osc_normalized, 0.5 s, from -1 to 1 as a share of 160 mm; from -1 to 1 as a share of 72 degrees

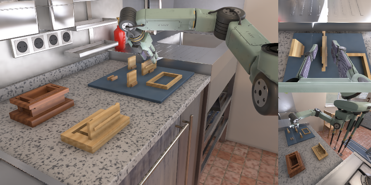R 762 -318 85, 0 -67 -74, -100 0 0, 43. Base. Camera 254 624 375, 47 -79 -40, -86 -51 -1

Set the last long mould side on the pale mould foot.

[0.001, -0.001, -0.148, 0.000, 0.000, 0.000, 0.29, 0.000, 0.000, 0.000]
